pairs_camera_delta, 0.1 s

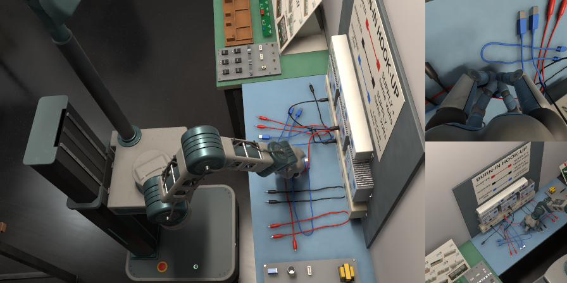R 265 76 1464, 26 13 96, 83 -54 -15, 7, tips 0 -13 159, 11 0 158, 0 13 159, -9 0 157. Base. Camera 1377, -16 -47 -87

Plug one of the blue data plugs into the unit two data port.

position x=+0 y=+1 z=+1 rotation rx=+0.0 ry=-0.1 rz=+0.0 grip=-7 thumb thumb_x=+0 thumb_y=+7 thumb_z=-1 index index_x=-5 index_y=+0 index_z=+0 middle middle_x=+0 middle_y=-8 middle_z=-1 ring ring_x=+3 ring_y=+0 ring_z=+1 | base forward=+0 left=+0 turn_left=+0.0
